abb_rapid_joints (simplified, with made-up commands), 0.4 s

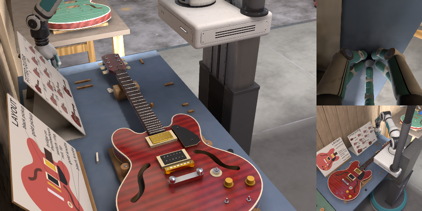R joints 36 75 62 0 43 94, 595 -382 19, 0 0 -100, -64 -77 0, 28, tips 0 -22 147, 21 -6 146, 13 18 146, -13 18 146, -20 -6 146. Torso joints 884. Base. Camera 634 1133 802, -29 -78 -56, -93 36 -3
MoveAbsJ [35.6,75.5,61.7,0.1,42.5,93.9], v10, fine, tool0;
g_MoveTo 27.8;
Set_thumb [0.0,-21.6,146.8];
Set_index [20.5,-6.4,146.3];
Set_middle [12.9,18.0,146.4];
Set_ring [-12.7,17.9,146.3];
Set_little [-20.3,-6.4,146.1];
Set_torso [883.9];
Set_base [0.0,0.0,0.0];

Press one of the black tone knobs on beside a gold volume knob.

g_MoveTo 13.2;
Set_thumb [0.0,-12.8,146.9];
Set_index [13.8,-4.7,146.4];
Set_middle [8.3,11.7,146.6];
Set_ring [-8.7,11.6,146.5];
Set_little [-14.3,-4.7,146.3];
Set_base [0.1,-0.1,0.0];
